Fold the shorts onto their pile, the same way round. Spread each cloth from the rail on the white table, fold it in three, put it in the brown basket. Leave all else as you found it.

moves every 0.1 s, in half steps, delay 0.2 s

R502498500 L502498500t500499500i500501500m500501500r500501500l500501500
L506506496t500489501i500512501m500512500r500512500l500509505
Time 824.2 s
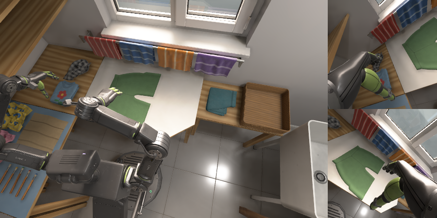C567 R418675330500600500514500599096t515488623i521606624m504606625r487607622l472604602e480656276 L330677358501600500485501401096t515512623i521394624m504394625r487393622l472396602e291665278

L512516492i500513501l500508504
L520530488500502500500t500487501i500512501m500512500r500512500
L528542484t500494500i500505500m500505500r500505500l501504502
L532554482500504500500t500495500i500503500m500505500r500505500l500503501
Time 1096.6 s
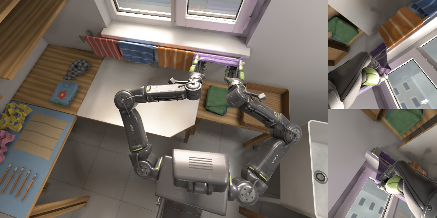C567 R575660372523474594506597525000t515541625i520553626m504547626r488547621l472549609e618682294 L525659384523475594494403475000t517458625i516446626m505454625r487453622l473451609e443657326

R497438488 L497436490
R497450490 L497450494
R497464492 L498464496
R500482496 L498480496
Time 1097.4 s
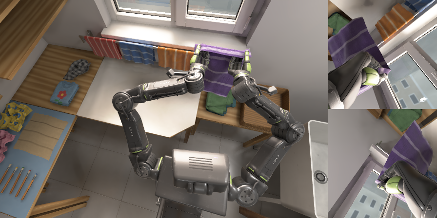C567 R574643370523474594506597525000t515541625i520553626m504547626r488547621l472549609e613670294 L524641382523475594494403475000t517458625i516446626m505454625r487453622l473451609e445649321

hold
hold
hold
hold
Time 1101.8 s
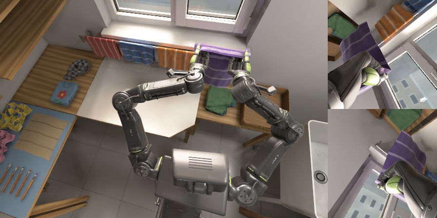C567 R572643370523474594505597525000t515541625i520553626m504547626r488547621l472549609e609671294 L522642382523475594494403475000t517458625i516446626m505454625r487453622l473451609e441649321

B489548500
B487554500
B486558500
B486561500
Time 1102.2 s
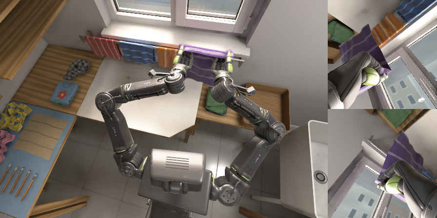C567 R549643370523474594506597525000t515541625i520553626m504547626r488547621l472549609e588670294 L499641382523474594494403475000t517458625i516446626m505454625r487453622l473451609e420649321

B486561499
B486559499
B486557500
B488552500
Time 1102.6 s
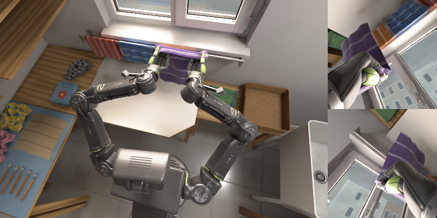C567 R522643370523474594506597525000t515541625i520553626m504547626r488547621l472549609e561671294 L472641382523475594494403475000t517458625i516446626m505454625r487453622l473451609e393649322

B490545500
R506498497 B491537500
B493528500
B496518500
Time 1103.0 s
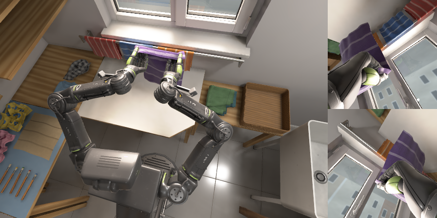C567 R500642370523474594506597525000t515541625i520553626m504547626r488547621l472549609e540671294 L450641383523475594493403475000t517458625i516446626m505454625r487453622l473451609e372649322

hold
hold
hold
hold
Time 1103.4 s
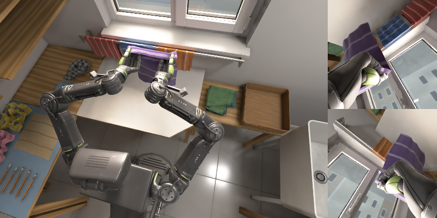C567 R496643370523474594506597525000t515541625i520553626m504547626r488547621l472549609e536671294 L447641383523475594494403475000t517458625i516446626m505454625r487453622l473451609e368649322

hold
hold
hold
hold
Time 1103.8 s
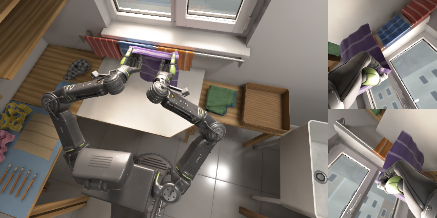C567 R497642370523474594506597525000t515541625i520553626m504547626r488547621l472549609e535670294 L447641383523475594494403475000t517458625i516446626m505454625r487453622l473451609e368649322

hold
hold
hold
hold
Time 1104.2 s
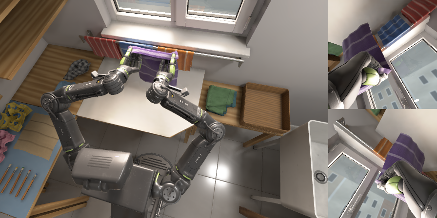C567 R497643370523474594506597525000t515541625i520553626m504547626r488547621l472549609e535670294 L447641383523475594494403475000t517458625i516446626m505454625r487453622l473451609e367649322

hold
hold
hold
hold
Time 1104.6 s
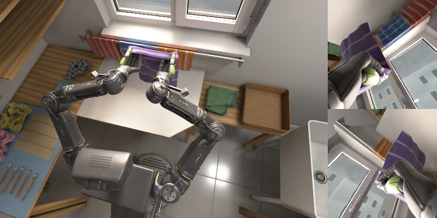C567 R497642370523474594506597525000t515541625i520553626m504547626r488547621l472549609e535670294 L447641383523475594494403475000t517458625i516446626m505454625r487453622l473451609e368649322

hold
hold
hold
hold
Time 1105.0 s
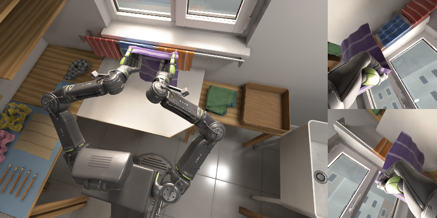C567 R497642370523474594506597525000t515541625i520553626m504547626r488547621l472549609e535670294 L447641383523475594494403475000t517458625i516446626m505454625r487453622l473451609e368649322

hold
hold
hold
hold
